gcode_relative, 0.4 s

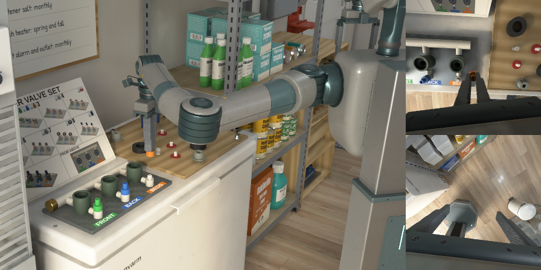R 503 -140 1162, 0 0 -100, 0 -100 0, 128. L 190 692 966, 1 0 -100, 82 -57 1, 12. Base. Camera -1382 915 1691, 89 -22 -40, -23 -97 4

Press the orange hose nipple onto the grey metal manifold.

T2 G91 G1 X-50.4 Y8.3 Z0.2 A0.0 B0.0 C0.0 S0.0
